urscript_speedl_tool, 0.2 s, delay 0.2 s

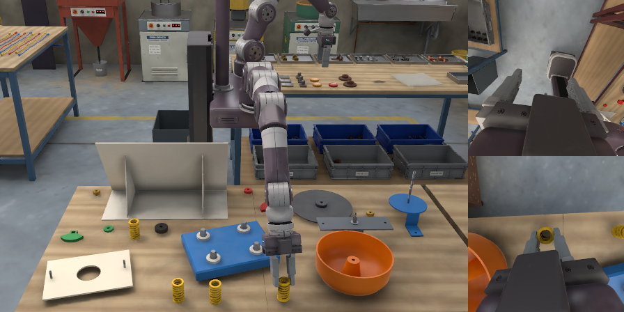R 143 850 977, 7 90 -43, -99 0 -17, 31. L 407 581 2124, 0 100 0, 5 0 -100, 94. Base. Camera 914, 1 45 89, 100 -2 0

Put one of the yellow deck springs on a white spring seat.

speedl(in_tool([0.050, 0.000, -0.105, 0.00, 0.00, 0.00]), a=5) # right
rq_move(197) # right
speedl(in_tool([-0.001, -0.002, 0.000, 0.00, 0.00, 0.00]), a=5) # left
rq_move(0) # left
set_base([0.000, 0.000, 0.00])
